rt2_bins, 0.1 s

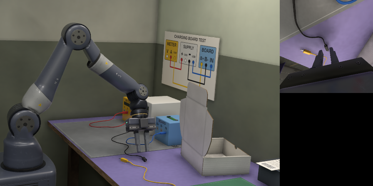R 485 -155 842, -6 -42 -90, 99 -14 0, 24. Base. Camera -301 -1530 1369, 47 86 -19, 88 -47 6

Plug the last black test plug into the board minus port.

0 128 125 122 128 128 128 200 128 128 128
